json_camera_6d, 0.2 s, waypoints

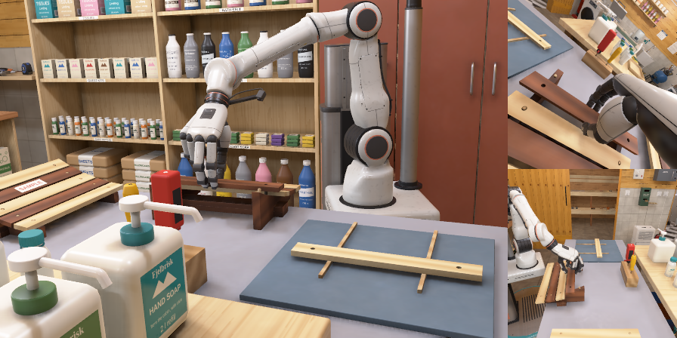R -101 24 1386, 2 98 22, -33 21 -92, 38, tips 22 37 176, 33 97 178, 9 96 178, -14 61 79, -31 60 72. Base. Camera 483, -4 -96 -26
{"arm": {"position": [-0.101, 0.024, 1.386], "rotation": [0.943, 0.050, -0.330, -0.333, 0.213, -0.918], "gripper": 0.038, "thumb": [0.022, 0.037, 0.176], "index": [0.033, 0.097, 0.178], "middle": [0.009, 0.096, 0.178], "ring": [-0.014, 0.061, 0.079], "little": [-0.031, 0.060, 0.072]}, "base": [0.000, 0.000, 0.000]}

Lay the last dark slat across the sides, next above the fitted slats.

{"arm": {"position": [-0.101, 0.029, 1.390], "rotation": [0.938, 0.058, -0.341, -0.346, 0.206, -0.916], "gripper": 0.023, "thumb": [0.024, 0.065, 0.168], "index": [0.032, 0.083, 0.175], "middle": [0.008, 0.082, 0.173], "ring": [-0.015, 0.062, 0.079], "little": [-0.030, 0.059, 0.073]}, "base": [0.000, 0.000, 0.000]}
